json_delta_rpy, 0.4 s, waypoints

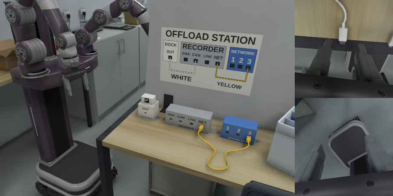R 294 -165 151, 12 2 -99, -42 -90 -7, 70. L 478 290 66, -4 0 -100, -6 -100 0, 40. Base. Camera 1013 -874 588, -41 80 -44, 89 46 0

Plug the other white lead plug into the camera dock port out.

{"right": {"position": {"x": 0.0, "y": 0.1, "z": 0.0}}, "left": {"position": {"x": 6.5, "y": -0.9, "z": -51.3}, "rotation": {"roll": -0.1, "pitch": 1.0, "yaw": 0.5}, "grip": 0.31}, "base": {"forward": 0.0, "left": 0.1, "turn_left": 0.0}}
